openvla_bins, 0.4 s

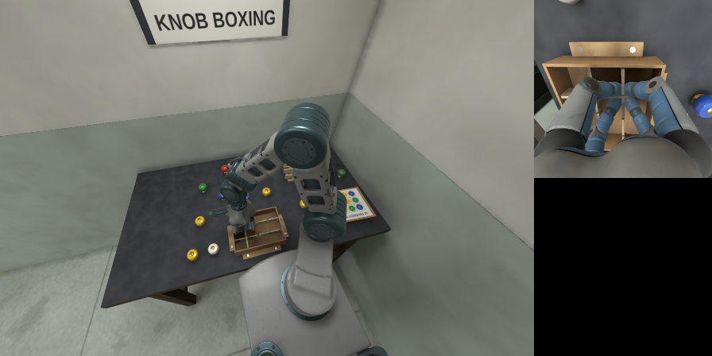R -95 197 743, 3 66 75, 52 -65 56, 7, tips 0 -13 157, 13 0 157, 0 13 156, -13 0 157. Base. Camera 740, 0 -64 -77

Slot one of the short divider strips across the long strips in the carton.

128 133 134 128 128 128 0 128 128 128 128 128 128 128 128 128 128 128 128 128 128 128
